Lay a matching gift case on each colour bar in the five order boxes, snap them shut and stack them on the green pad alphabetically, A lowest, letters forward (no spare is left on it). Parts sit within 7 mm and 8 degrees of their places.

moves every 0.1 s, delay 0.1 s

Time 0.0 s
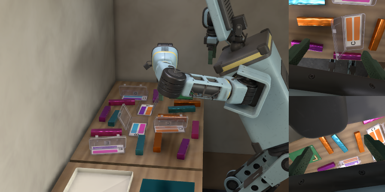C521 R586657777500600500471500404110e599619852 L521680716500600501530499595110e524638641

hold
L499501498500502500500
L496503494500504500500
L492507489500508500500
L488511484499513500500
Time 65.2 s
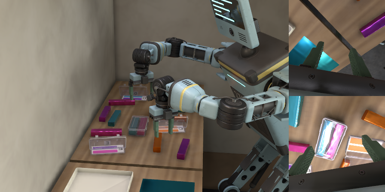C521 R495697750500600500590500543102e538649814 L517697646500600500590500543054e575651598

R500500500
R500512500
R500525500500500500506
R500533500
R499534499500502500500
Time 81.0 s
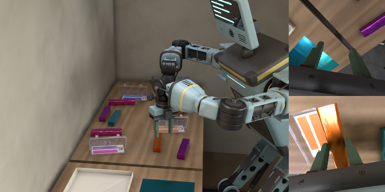C521 R529713751498600500495500600034e548655826 L517697646500600500590500543054e575652597

R500502465500500504500
R501502467499499503500
R501504471499499503500e484499475
R501507480
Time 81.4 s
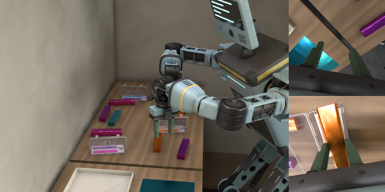C521 R529713738494600500495500600034e538656814 L517697646500600500590500543054e575652597

R502509490500500501500
R503512496
R503512499
R504509500
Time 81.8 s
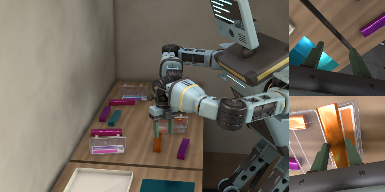C521 R529717731491600499494500600034e535657808 L517697646500600500590500543054e575652597

R505505501
R503504501500500498500
R501506500499500496500
R498510500494500494500
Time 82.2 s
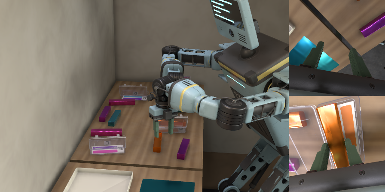C521 R531720731492600499494500600034e535659808 L517697646500600500590500543054e575652597

R498513500489500494500
R498511500487500496500
R499508500488500498500
R500504500492500499500
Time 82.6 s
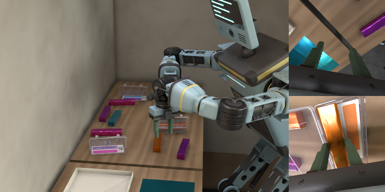C521 R531725731500599488495512599034e539663815 L517697646500600500590500543054e575652597

hold
hold
hold
R500500500500500500508 L496500497
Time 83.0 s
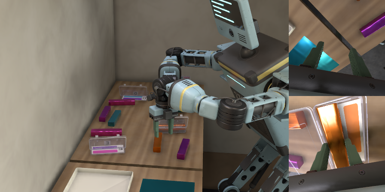C521 R530726731501598479495521598034e542664818 L517697646500600500590500543054e575652597

R500498500501500500500 L491500492
R500489503504500500500 L483500485
R499479505507498501500 L475500479
R497471501509493501500e489481487 L468500473
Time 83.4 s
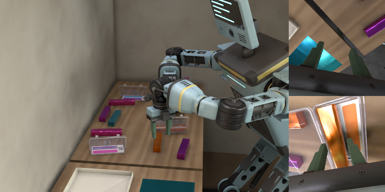C521 R530724731501598481495519598042e541663818 L513697643500600500590500543054e574652598

R496467496509487501500 L465500470
R494465491507483502500 L469500472
R494466488505481502500 L475500477
R494468485505481501500 L482500484
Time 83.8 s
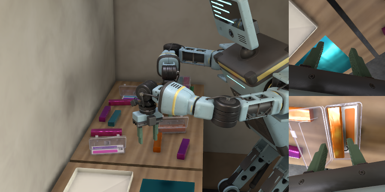C521 R529711730500600493478506597042e536655811 L500697631501600500590499543054e570652604

R494471484505481500500 L489500491
R493473483503481500500 L495500496
R492476481501481500513
R491480478500481500500e493487477
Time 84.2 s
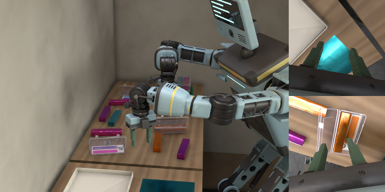C521 R526698724500600500451500587042e531649800 L494697626500600500590500543054e568652608

R490486476500481500500
R489496474500480500500
R489507474500481500500
R490516476499481500500
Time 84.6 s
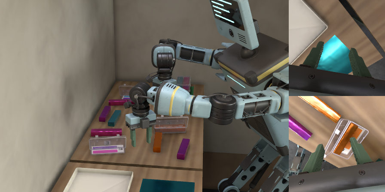C521 R521692713500600500428500569055e528645790 L494697626500600499590500543054e568651608

R491521479499481500500
R492525482500481500500
R493528483500481500500
R494531484500480500500
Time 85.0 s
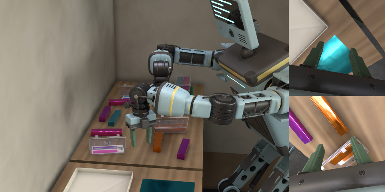C521 R518699705500600500413500549055e525650781 L494697626500600499590500543054e568651608

R494533485500481501500
R494531486499483501500
R495527488499486500500
R496520491500490500500
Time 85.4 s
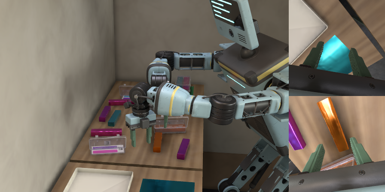C521 R515714697500600500402500519055e525657774 L494697626500600499590500543054e568651608

R497513494500494500500
R499506497
hold
hold
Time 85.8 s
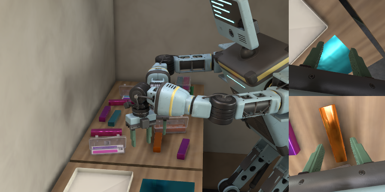C521 R513720694500600500400500509055e525661771 L494697626500600499590500543054e568651608

R501505501500499500500
R503511501
R503517501
R501518500e500504499
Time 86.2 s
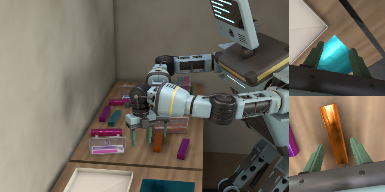C521 R514723695500600500400500508055e525662771 L494697626500600500590500543054e568651608

R500515500e500503498
R500508500e501504501
R500503500
hold
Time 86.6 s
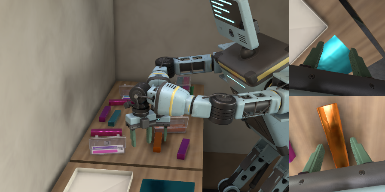C521 R514728695500600500400500508055e525664771 L494697626500600500590500543054e568651608

hold
R500500500500500500477
hold
hold
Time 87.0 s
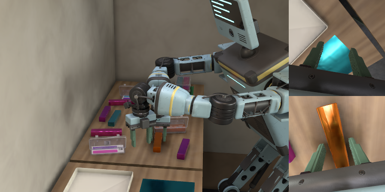C521 R514729695500600500400500508043e525664771 L494697626500600500590500543054e568651608

hold
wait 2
R503495497
R506489493500502500500
R508475490500505500500
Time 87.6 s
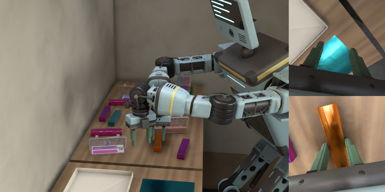C521 R515727694500600500400500509035e525664770 L494697626500600499590500543054e568651608

R509463489500509500500
R510453489500512501500
R509449491500515500500
R508448500500516500500
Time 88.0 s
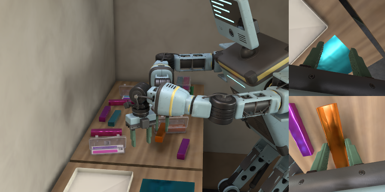C521 R518713690500600500402500520035e524657767 L494697626500600499590500543054e568651608

R507452512500516500500
R505462530500517500500e502478530
R502474544500518500500e504483544
R499486552500519499500
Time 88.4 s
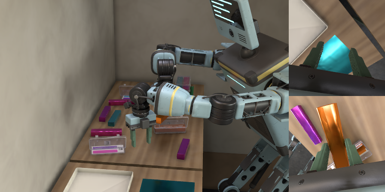C521 R522693695499600500410500544035e525647772 L494697626500600500590500543054e568651608

R498493554500519499500
R498500554500518500500
R498502555500518500500
R498505555501518499500
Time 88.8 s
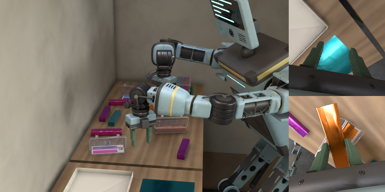C521 R521690721499600499428500569035e529645794 L494697626500600500590500543054e568651608

R499508555501517499500
R500514552500516500500
R501520548500515500500
R502525540501513500500
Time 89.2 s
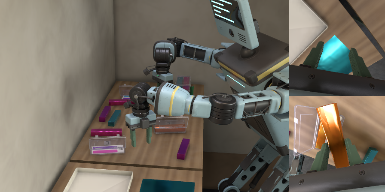C521 R521694744500600499448501586035e540649816 L494697626500600500590500543054e568651608

R503525530501510500500
R502519519500506500500
R501512512500504500500
R501505505
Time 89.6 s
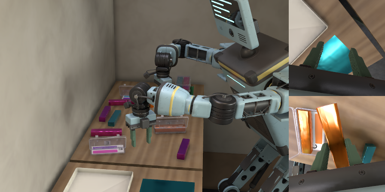C521 R522704755500600499460500592035e549654827 L494697626500600500590500543054e568651608

hold
R500500500
hold
Re500495500
R500500497500501500500
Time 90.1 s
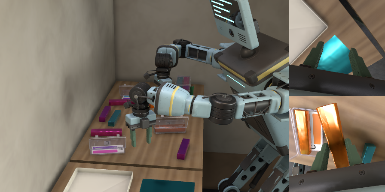C521 R522704756500600500461500592035e550654828 L494697626500600500590500543054e568651608

R502501494500504501500
R504503488500507502500
R506505484499509502500
R507506481499511503500
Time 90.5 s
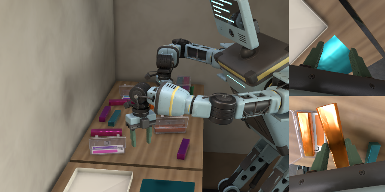C521 R523705753498600500468500595035e549653827 L494697626500600499590500543054e568651608

R507506480499512503500
R507506480499512503500
R508508480499511503500
R507513483500509502500
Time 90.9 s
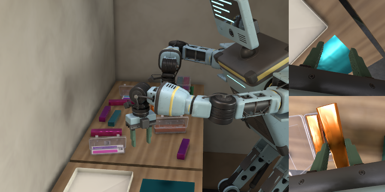C521 R526708744494600499485500599035e544655822 L494697626500600499590500543054e568651608

R506517488500507502500
R504517494500504501500
R503516498
R502514500
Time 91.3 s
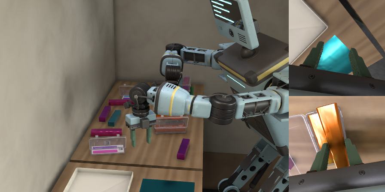C521 R529715740492600500493500600035e540658817 L494697626500600499590500543054e568651608

R502512501
R504508501
R505505500
R504505500500500498500e499498498
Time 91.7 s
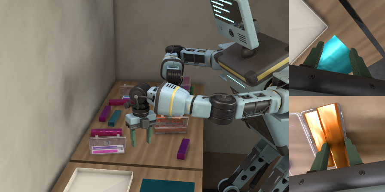C521 R530719740492600499493500600035e540660817 L494697626500600499590500543054e568651608

R501506500500500496500
R498508500500500495500
R497510500501500495500
R498509500
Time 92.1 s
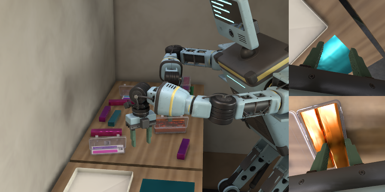C521 R530723740497600500493500600035e540660817 L494697626500600499590500543054e568651608

R499506500500500498500
hold
hold
hold
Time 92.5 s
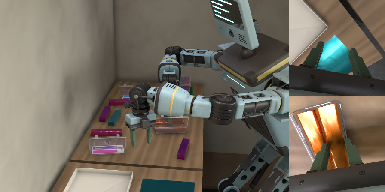C521 R530725740500600500493500600035e540662816 L494697626500600499590500543054e568651608

R500500500500500500504
hold
hold
hold
R500497500
